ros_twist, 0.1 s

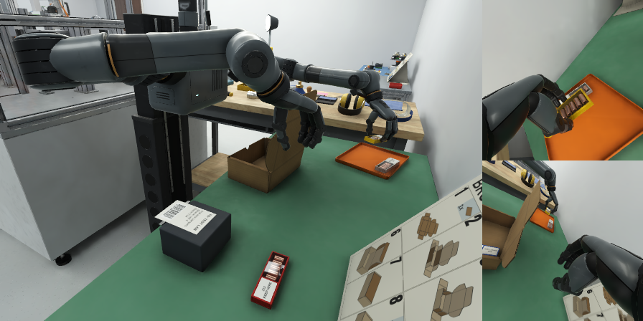R 524 -238 1053, 9 11 -99, 59 80 14, 28, tips 17 24 124, 26 69 125, 6 69 125, -15 69 121. L 689 314 921, -3 -6 -100, -92 39 0, 35, tips 17 -21 123, 26 -73 125, 6 -73 125, -15 -70 120. Base. Camera 674 -783 1275, -42 79 -44, 88 48 3

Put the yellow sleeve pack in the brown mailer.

right_twist: {linear: {x: 0.000, y: 0.000, z: 0.000}, angular: {x: 0.00, y: 0.00, z: 0.00}}
right_gripper: {position: 0.029}
right_thumb: {thumb_x: 0.000, thumb_y: 0.000, thumb_z: 0.000}
right_index: {index_x: 0.000, index_y: 0.000, index_z: 0.000}
right_middle: {middle_x: 0.000, middle_y: 0.000, middle_z: 0.000}
right_ring: {ring_x: 0.000, ring_y: 0.000, ring_z: 0.000}
left_twist: {linear: {x: -0.218, y: -0.064, z: 0.040}, angular: {x: -0.25, y: 0.19, z: -0.60}}
left_gripper: {position: 0.021}
left_thumb: {thumb_x: 0.000, thumb_y: 0.000, thumb_z: 0.000}
left_index: {index_x: 0.000, index_y: 0.000, index_z: 0.000}
left_middle: {middle_x: 0.000, middle_y: 0.000, middle_z: 0.000}
left_ring: {ring_x: 0.000, ring_y: 0.000, ring_z: 0.000}
cmd_vel: {linear: {x: 0.000, y: 0.000}, angular: {z: 0.00}}
